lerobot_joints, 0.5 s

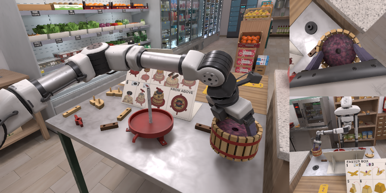R joints -1 103 92 91 103 73 -62, 728 -441 135, 43 -25 -87, -51 -86 -1, 97. Torso joints 574. Camera 241 -484 449, 71 56 -43, 59 -80 -7
{"j1.pos": -1.5, "j2.pos": 103.1, "j3.pos": 91.9, "j4.pos": 90.9, "j5.pos": 103.1, "j6.pos": 73.5, "j7.pos": -62.2, "grip.pos": 88, "t1.pos": 573.8}

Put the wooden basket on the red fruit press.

{"j1.pos": -15.2, "j2.pos": 109.9, "j3.pos": 82.6, "j4.pos": 100.7, "j5.pos": 95.5, "j6.pos": 79.1, "j7.pos": -62.7, "grip.pos": 100, "t1.pos": 574.1}
